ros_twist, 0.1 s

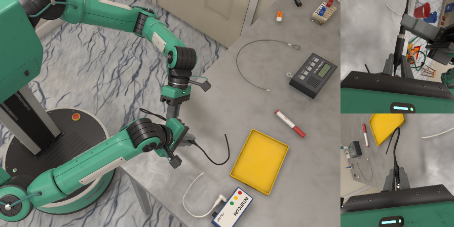R 655 269 928, 30 60 -74, -2 -77 -64, 12. L 571 280 927, 32 -62 -72, -2 -76 65, 18. Camera 874 -71 1820, -32 37 -87, 76 65 0

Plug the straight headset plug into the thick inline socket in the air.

right_twist: {linear: {x: 0.009, y: -0.003, z: 0.005}, angular: {x: 0.00, y: 0.00, z: 0.00}}
right_gripper: {position: 0.000}
left_twist: {linear: {x: 0.000, y: 0.000, z: 0.000}, angular: {x: 0.00, y: 0.00, z: 0.00}}
left_gripper: {position: 0.000}
